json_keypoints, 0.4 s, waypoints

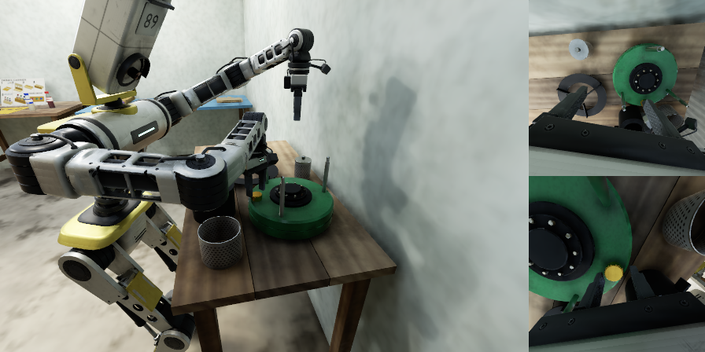R 391 65 912, -1 0 -100, -57 -82 1, 45. L 505 237 1115, 0 0 -100, 3 -100 0, 100. Base. Camera 504 -573 1290, -12 88 -45, 99 13 -1
{"right": {"points": [391.9, 65.9, 1032.4, 409.8, 92.4, 912.2, 372.6, 38.5, 912.6]}, "left": {"points": [504.7, 237.1, 1235.4, 506.7, 177.4, 1115.2, 502.7, 297.3, 1115.5]}, "base": [0.0, 0.0, 0.000]}

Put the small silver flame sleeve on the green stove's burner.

{"right": {"points": [381.1, -78.4, 1094.8, 399.4, -51.8, 974.7, 362.2, -105.6, 974.9]}, "left": {"points": [529.6, 335.0, 1114.1, 543.5, 276.6, 994.1, 514.9, 393.2, 994.1]}, "base": [0.0, 0.1, 0.000]}
